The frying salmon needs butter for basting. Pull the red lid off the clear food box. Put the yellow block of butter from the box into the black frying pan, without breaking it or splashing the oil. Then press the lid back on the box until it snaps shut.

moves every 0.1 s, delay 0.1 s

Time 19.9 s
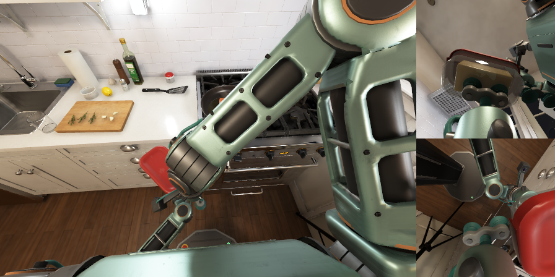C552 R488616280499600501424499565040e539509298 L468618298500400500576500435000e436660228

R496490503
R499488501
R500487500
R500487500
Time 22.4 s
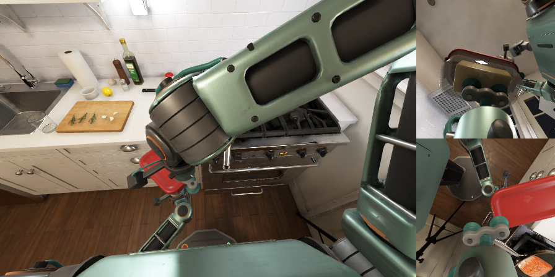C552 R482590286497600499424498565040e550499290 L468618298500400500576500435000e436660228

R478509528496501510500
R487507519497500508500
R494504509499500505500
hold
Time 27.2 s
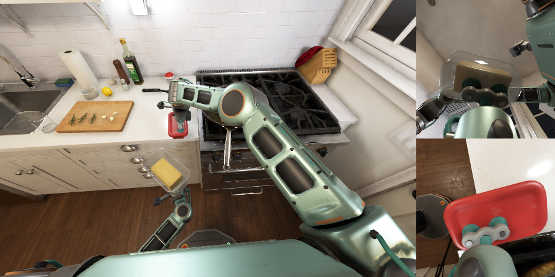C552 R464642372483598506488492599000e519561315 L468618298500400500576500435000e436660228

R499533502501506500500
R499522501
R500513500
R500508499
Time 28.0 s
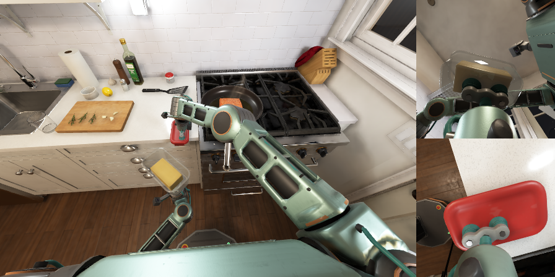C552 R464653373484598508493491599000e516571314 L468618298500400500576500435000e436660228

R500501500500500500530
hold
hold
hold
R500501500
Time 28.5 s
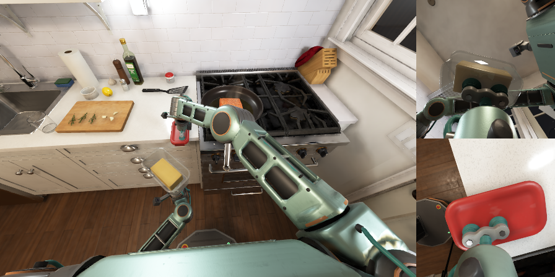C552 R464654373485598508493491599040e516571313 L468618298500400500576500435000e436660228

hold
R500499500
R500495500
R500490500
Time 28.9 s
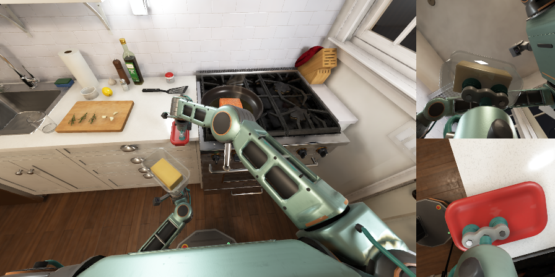C552 R464653373484598508493491599040e516570314 L468618298500400500576500435000e436660228

R500478499500498500500
R500466498500495499500
R501457495500492499500
R501452491500490498500
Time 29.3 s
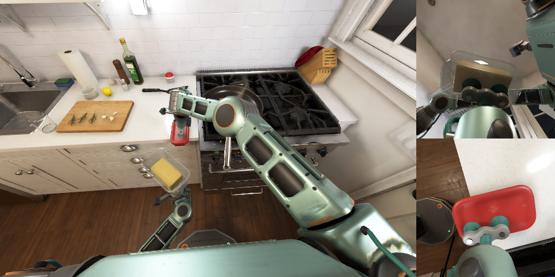C552 R464642372485599507488491599040e519559314 L468618298500400500576500435000e436660228

R501452486500490498500
R500452481499489498500
R501455477499489497500
R501458472499489497500
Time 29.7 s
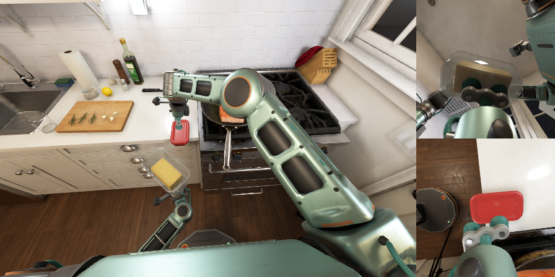C552 R464622366487599505473491596040e522541311 L468618298500400500576500435000e436660228

R501461467499489498500
R502465463499489498500
R502470460499489497500
R501473457499490497500
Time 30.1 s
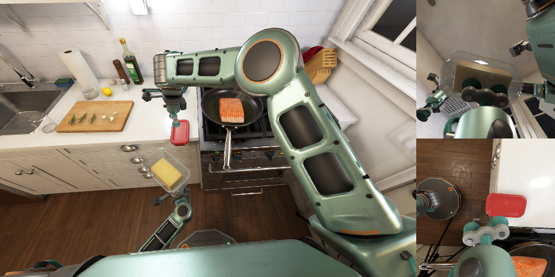C552 R465605351490599503457493590040e528524305 L468618298500400500576500435000e436660228

R501477455499490498500
R502481453499489498500
R502486451499489497500
R502489450499489497500
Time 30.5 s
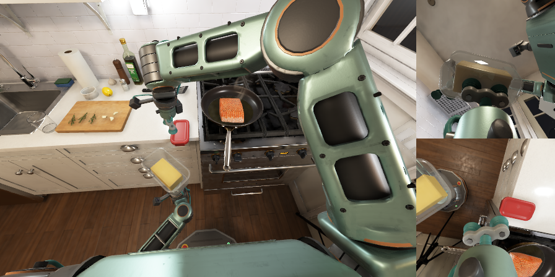C552 R465596331493600501443495582040e532512298 L468618298500400500576500435000e436660228

R501493450499489498500
R501497450499489498500
R502503454499490498500
R501507459499491498500
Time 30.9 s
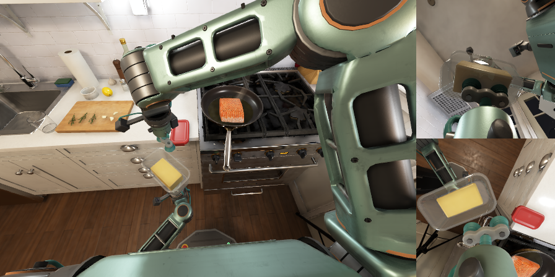C552 R466594310496600500430497571040e534506293 L468618298500400500576500435000e436660228

R501509471499494498500
R500508483499496499500
R500504492
hold
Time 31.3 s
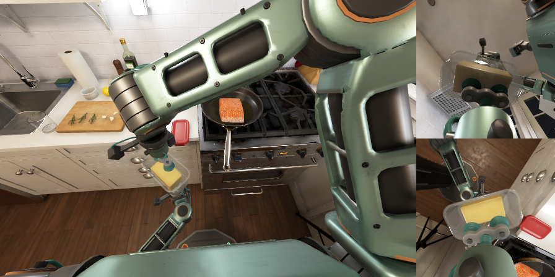C552 R466597299498600500424499565040e533506292 L468618298500400500576500435000e436660228

R500500500500500500500
R500500500
R500501499
R501505499502500502500
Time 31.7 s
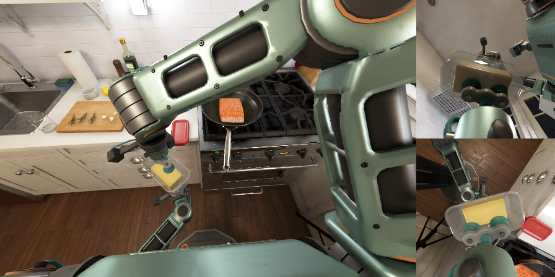C552 R466597299498600500424499565040e533506292 L468618298500400500576500435000e436660228

R502511499504500504500
R502518499504500504500
R502522499503500504500
R501520499
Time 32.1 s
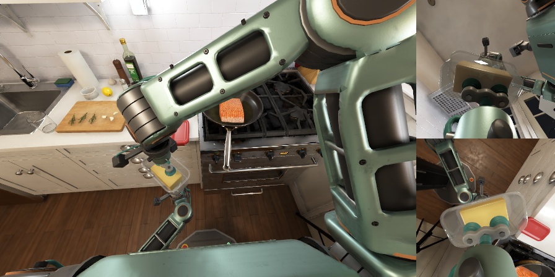C552 R467604299494600504424492565040e533509295 L468618298500400500576500435000e436660228

R500515499
R500511500
R500508499
hold
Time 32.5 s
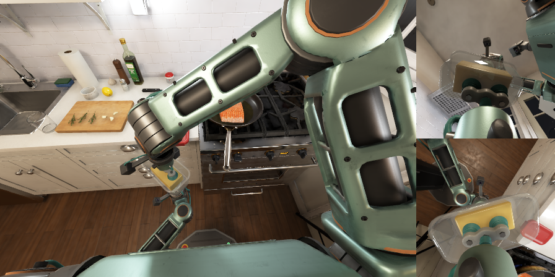C552 R467610299492600505424491564040e532511297 L468618298500400500576500435000e436660228

hold
R501501500501500500460
hold
hold
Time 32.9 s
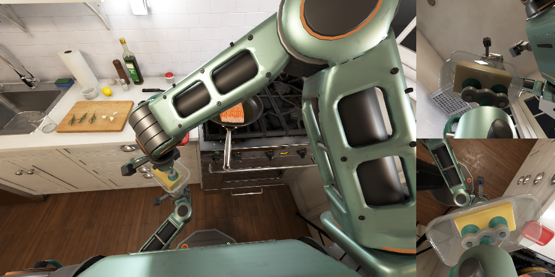C552 R467610299492600506424490564040e531511297 L468618298500400500576500435000e436660228

hold
hold
hold
R500500500
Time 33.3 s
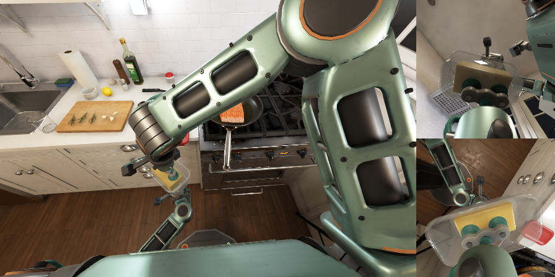C552 R467610299493600506424491564000e531511297 L468618298500400500576500435000e436660228

R500496500
R500490500
R500478500
R500468499
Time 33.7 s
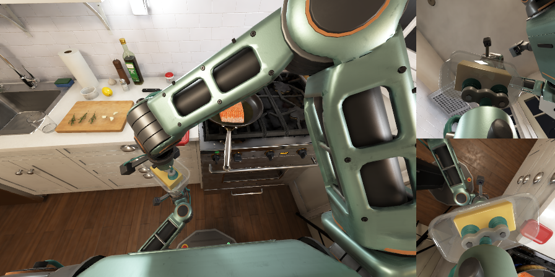C552 R467606299493600505424491564000e533509295 L468618298500400500576500435000e436660228

R500462499
R500462500
R500470500e510490491
R499480501
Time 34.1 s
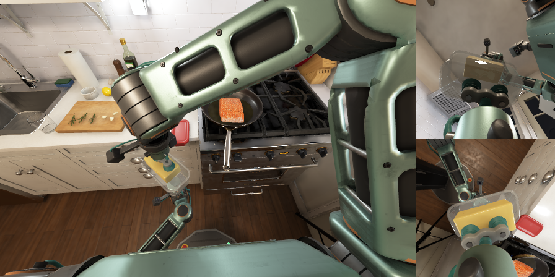C552 R467591299493600506424491564000e538502290 L468618298500400500576500435000e436660228

R499490501
R500496500
hold
hold
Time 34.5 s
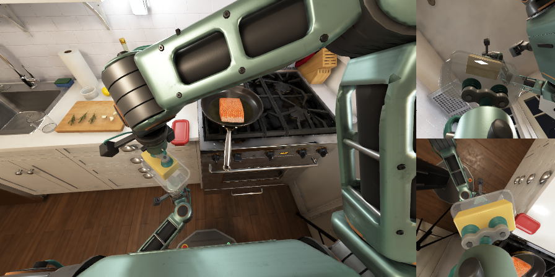C552 R467588299493600505424491564000e539501289 L468618298500400500576500435000e436660228

R505499506501501501500
R511498514501503501500
R520498524500506501500
R528499533500508501500
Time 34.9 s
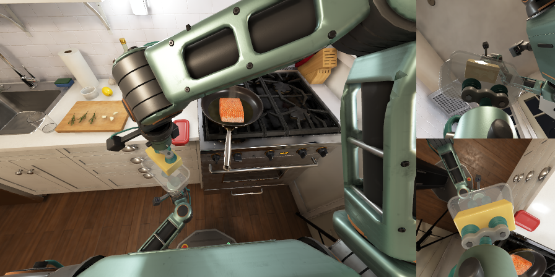C552 R472587305493600506427490568000e544501291 L468618298500400500576500435000e436660228

R533501539501508501500
R534503541501509500500
R534503542501510500500
R534504541501509500500
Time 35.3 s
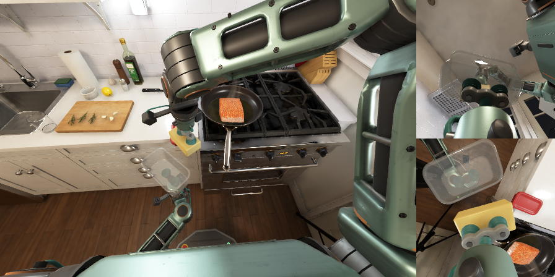C552 R486589322493600507437490577000e554503295 L468618298500400500576500435000e436660228

R534505541501509500500
R533505541501509500500
R533505540501509500500
R534506540501509500500
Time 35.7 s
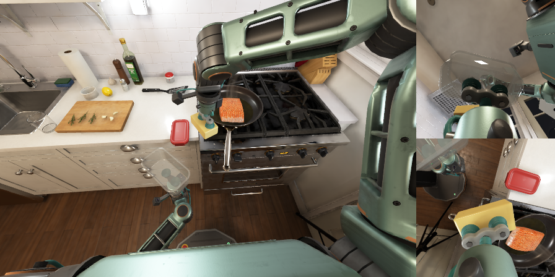C552 R501591341494600508448490585000e561507299 L468618298500400500576500435000e436660228

R534506541502509500500
R534506541502509500500
R534507541501509500500
R534507542501510500500
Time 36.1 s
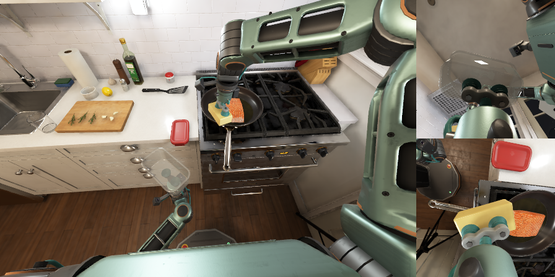C552 R516594359496600509461490591000e566511304 L468618298500400500576500435000e436660228

R533507541502510500500
R533507541502509500500
R533507541501509500500
R533508541501509500500
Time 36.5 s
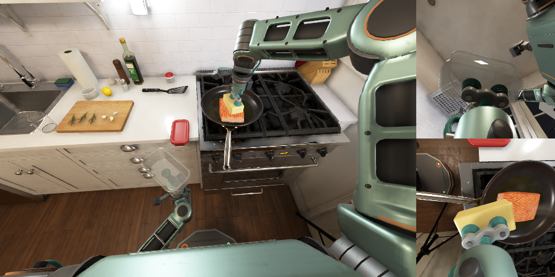C552 R531597377497599510474490596000e566519309 L468618298500400500576500435000e436660228

R534510541502509500500
R533510540502509500500
R532511540501509500500
R532512540501509500500
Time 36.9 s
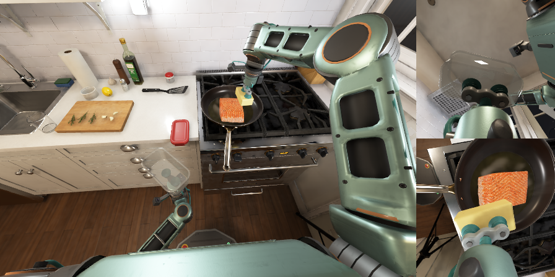C552 R546602395498599510488490599000e562531317 L468618298500400500576500435000e436660228

R531514539502509499500
R528516536502509499500
R520514526501506500500
R511510515501503500500
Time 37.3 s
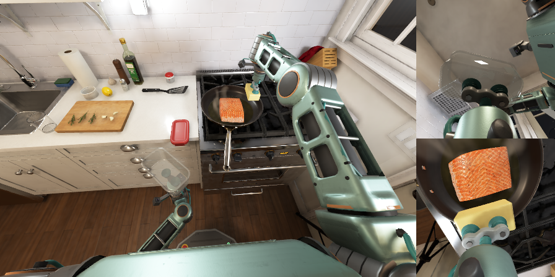C552 R557608409499599511500489599000e556554324 L468618297500400500576500435000e436660228

R505505507
hold
hold
hold
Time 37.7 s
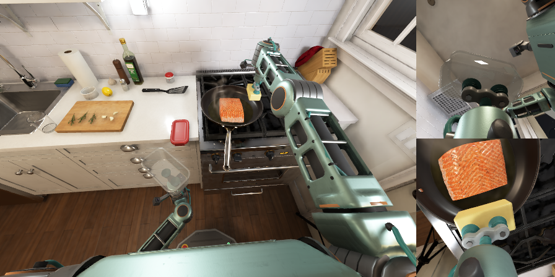C552 R558610411500599511501489599000e556559325 L468618298500400500576500435000e436660228

R499505501
R499511501
R498521501
R497530502
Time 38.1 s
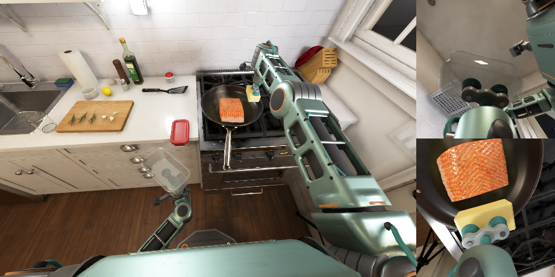C552 R558615411500599511501489599000e555562325 L468618298500400500576500435000e436660228

R497533502
R498533501
R500529501
R500526501501501499500
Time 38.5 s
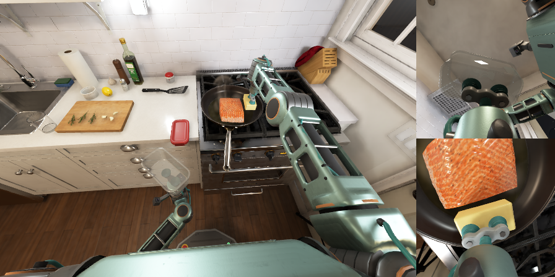C552 R557629412500599511501489599000e555571325 L468618298500400500576500435000e436660228

R500520500e502513500
R500516500500500500500e503508500 Le499501500
R500510501e502506500
R500506501e502505499 Le507494497
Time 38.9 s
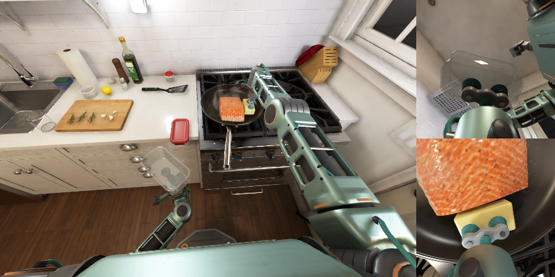C552 R557636412501599511501489599000e556575325 L468617297500400500576500435000e435660228

R501505500
R501503501
hold
hold
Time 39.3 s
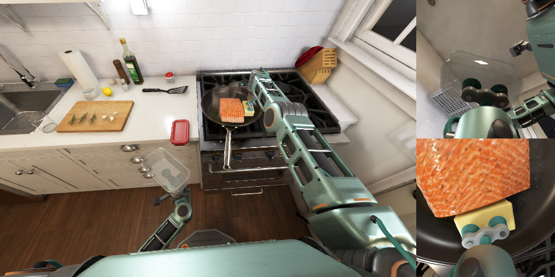C552 R557638412501599510501490599000e556577325 L468618298500400500576500435000e436660228

hold
hold
R501502501501500500530
hold
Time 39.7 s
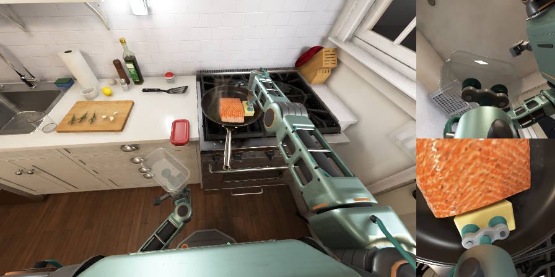C552 R557638412501599510502490599000e556577325 L468618298500400500576500435000e436660228

hold
hold
R501501501
hold
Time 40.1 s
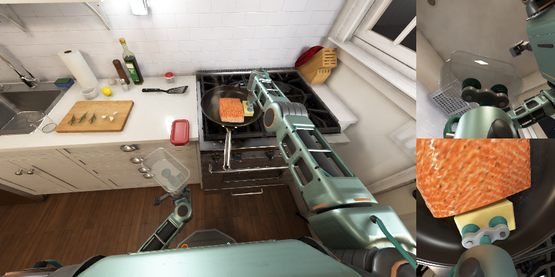C552 R557638412501599511501489599040e556577325 L468618298500400500576500435000e436660228

R500499500
R500495500
R499488500
R497479499500500501500
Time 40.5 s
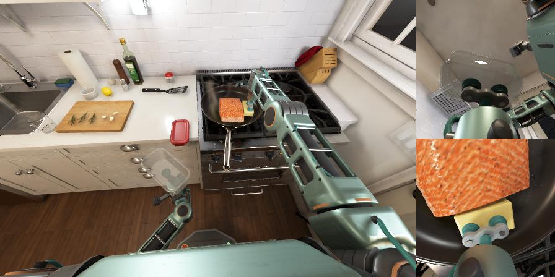C552 R557636412501599511501489599040e556574325 L468618298500400500576500435000e436660228

R491471496
R483466492500499501500
R473466488499499501500
R465473485499499502500
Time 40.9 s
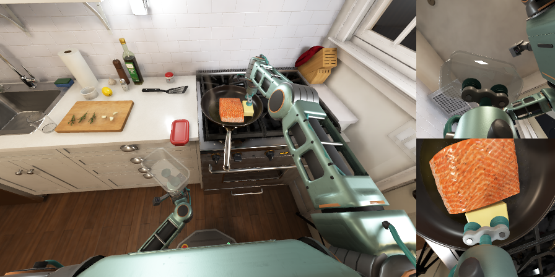C552 R550623409499599511501489599040e554558325 L468618298500400500576500435000e436660228

R459480483500499502500
R456486481500499502500
R455490480499499502500
R453494480499499502500
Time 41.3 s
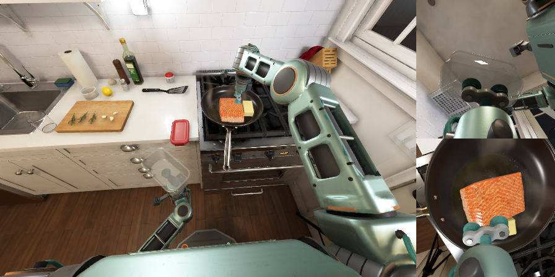C552 R531616401496599511499489599040e550545321 L468618298500400500576500435000e436660228

R453498480499498502500
R453500480499498503500
R453502480
R453504480500499502500
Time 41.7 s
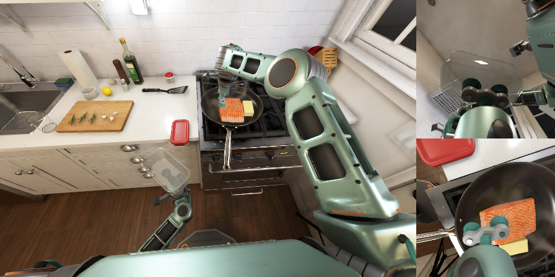C552 R510616392493599510497490599040e543541319 L468618298500400500576500435000e436660228

R453507480499499502500
R453509480499499503500
R454512480500499503500
R455514481500499502500
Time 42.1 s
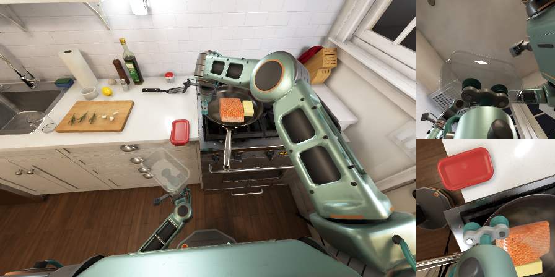C552 R490620383489599509496491599040e535543317 L468618298500400500576500435000e436660228

R456518481500499502500
R458522482500499502500
R463526484500499502500
R470531487499498503500
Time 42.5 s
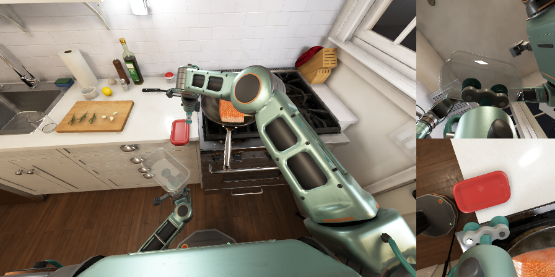C552 R472629375487599508495491599040e525550315 L468618298500400500576500435000e436660228

R479530491
R488524495
R495514497
R499506499501500501500
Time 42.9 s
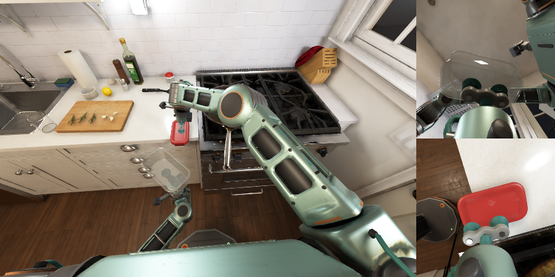C552 R465640372485599507494492599040e520558315 L468618298500400500576500435000e436660228

hold
hold
R500499500
hold
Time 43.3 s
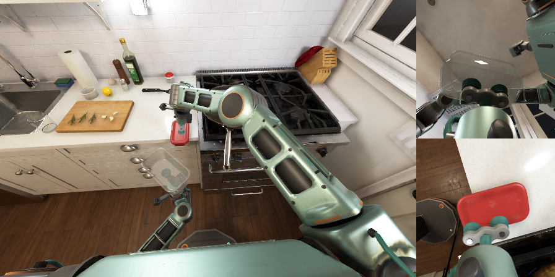C552 R465640372484598508494491599040e520558315 L468618298500400500576500435000e436660228

hold
R500503500
R500509501
R499516501499500499500
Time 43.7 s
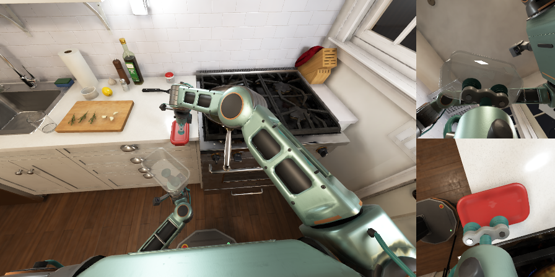C552 R465642373484598508494491599040e520560315 L468618298500400500576500435000e436660228

R498521501
R498521500
R499518500500500500500
R500513500
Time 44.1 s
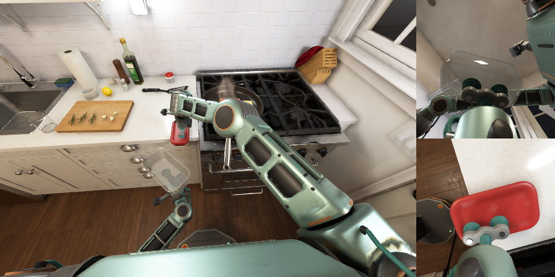C552 R464651373485599506494492600040e517568314 L468618298500400500576500435000e436660228

R500509500500500500460
R500506500
R500503500
hold
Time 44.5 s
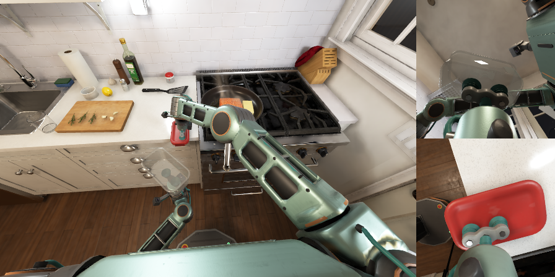C552 R464653373485599506494492600000e516571313 L468618298500400500576500435000e436660228

R501499500
R500493500
R500485500
R500479500
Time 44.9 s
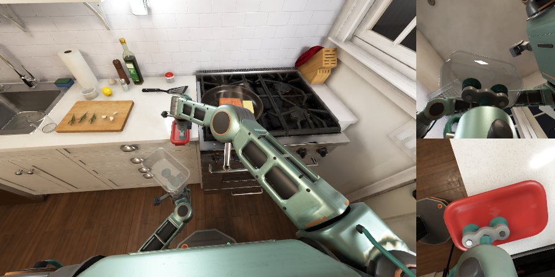C552 R464650373486599506494493600000e516568313 L468618298500400500576500435000e436660228

R500475500
R500479501
R500486500
R499494500
